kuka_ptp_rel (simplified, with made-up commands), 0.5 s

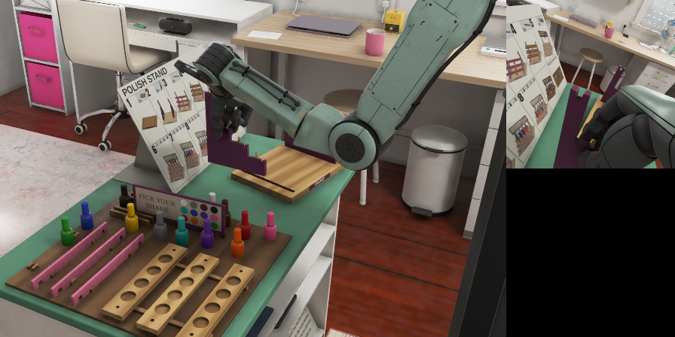R joints 36 17 93 -37 -96 89, 462 -429 177, 20 -15 -97, -62 -78 -1, 4, tips 19 44 148, 30 67 150, 7 67 149, -13 51 67. Torso joints 706. Base. Camera 480 900 803, -6 -87 -48, -100 6 2

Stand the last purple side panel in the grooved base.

PTP_REL {A1 8.40, A2 -2.56, A3 0.09, A4 0.30, A5 4.29, A6 -4.09}
GRIP(0.0)
SET_thumb({thumb_x -1.2, thumb_y -0.1, thumb_z -0.8})
